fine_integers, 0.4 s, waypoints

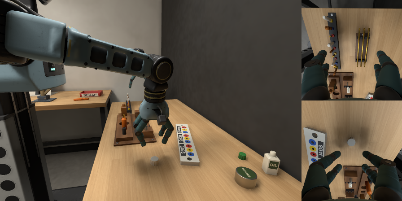R 505 -326 80, -1 18 -98, -100 -6 0, 49, tips 19 -33 131, 19 33 131, -19 33 131, -19 -33 131. L 522 303 152, 0 0 -100, 100 1 0, 112, tips 19 66 131, 19 -66 131, -19 -66 131, -19 66 131. Base. Camera 429 -747 309, 16 96 -25, 99 -17 -1
50487,-32640,7950,-21888,20689,2031,4934,1905,-3297,13143,1857,3257,13105,-1857,3300,13100,-1857,-3299,13093,52220,30277,15248,-22150,-22262,-6,11170,1857,6611,13104,1857,-6608,13104,-1857,-6608,13104,-1857,6615,13101,0,0,0

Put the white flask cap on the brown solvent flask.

50620,-33241,4789,-21909,20725,1877,4964,1902,-3291,13146,1857,3350,13104,-1857,3322,13104,-1857,-3394,13092,52224,30299,15242,-22149,-22259,-1,11170,1857,6611,13104,1857,-6608,13104,-1857,-6608,13104,-1857,6615,13101,3,-4,-1
